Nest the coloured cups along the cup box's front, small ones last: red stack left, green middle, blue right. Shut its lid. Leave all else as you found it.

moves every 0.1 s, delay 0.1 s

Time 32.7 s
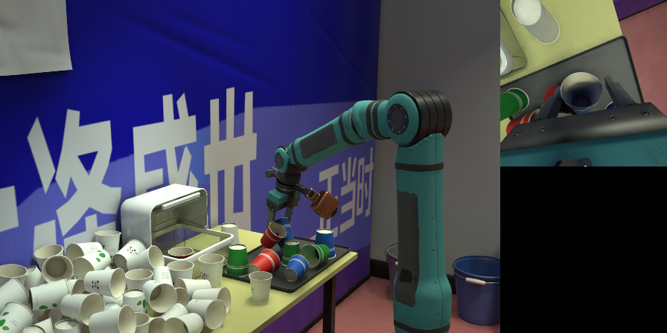C514 R519667744485596524566491575077

R502488500499499498500
R505483504495497492500
R507484509490495485500
R506493517486492478500
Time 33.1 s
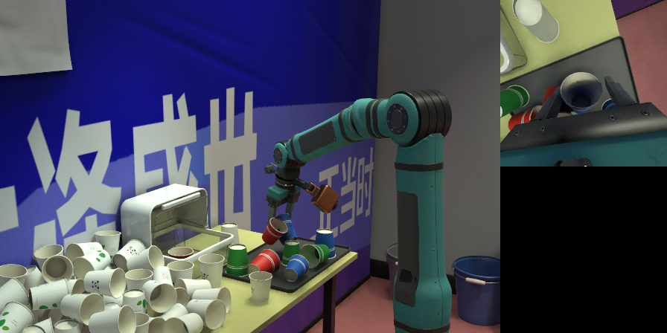C514 R520663745489597521564490577077

R503504523484491474500
R499518528485490471500
R496528529487490471500
R495535525490491475500
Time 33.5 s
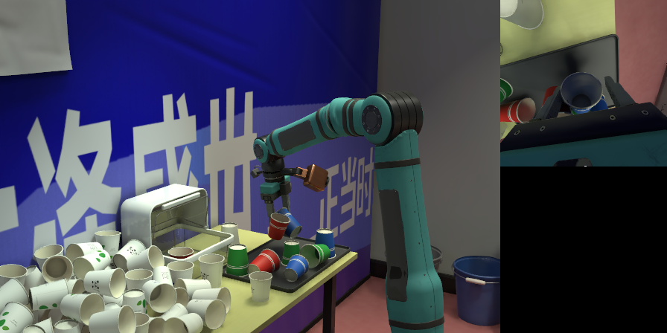C514 R521665753519598504551487585077

R496537520493494481500
R498530511496497489500
R499522505
R500513500
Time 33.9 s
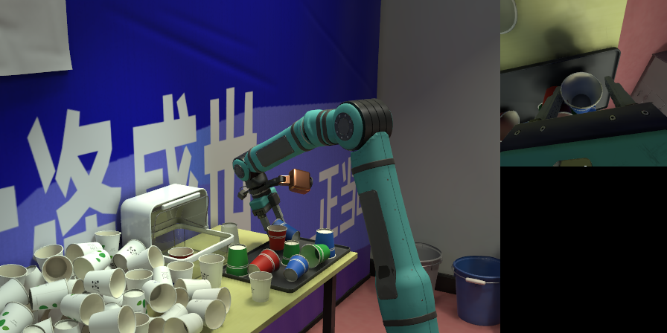C514 R519677760539592497542485589077

R501509499
R500507499
R500506500
R499504500500500499500
